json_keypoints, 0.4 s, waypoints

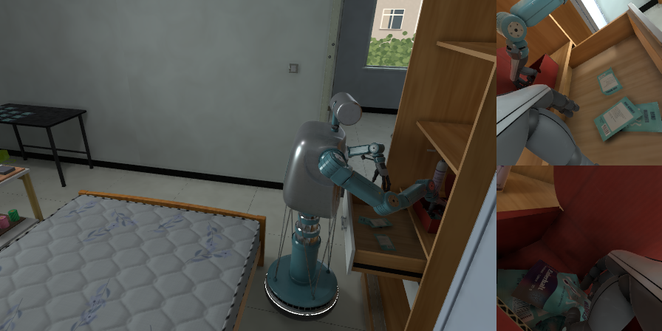R 649 -23 178, 7 1 -100, 99 15 7, 18, tips 17 24 106, 17 70 108, 6 44 74. L 390 214 202, 0 0 -100, -47 88 0, 96, tips 15 12 123, 21 -106 124, 4 -106 125. Base. Camera -20 -1565 1118, -19 88 -44, 98 22 1
{"right": {"points": [640.5, -24.6, 298.1, 630.4, -26.3, 177.0, 668.0, -20.6, 179.8], "thumb": [16.8, 23.8, 106.2], "index": [16.9, 70.5, 107.8], "middle": [5.9, 43.5, 73.9]}, "left": {"points": [390.3, 214.4, 321.6, 362.7, 265.2, 201.5, 416.9, 162.7, 201.8], "thumb": [15.1, 11.9, 123.1], "index": [21.2, -105.6, 124.3], "middle": [4.1, -106.2, 125.3]}, "base": [0.0, 0.0, 0.000]}

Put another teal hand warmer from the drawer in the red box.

{"right": {"points": [637.6, -25.3, 314.0, 625.5, -27.4, 192.8, 667.1, -21.0, 195.9], "thumb": [16.9, 20.8, 106.2], "index": [16.9, 72.5, 107.8], "middle": [5.9, 43.5, 74.0]}, "left": {"points": [390.3, 214.5, 321.8, 362.7, 265.3, 201.7, 417.0, 162.8, 201.9]}, "base": [0.1, 0.2, 0.000]}
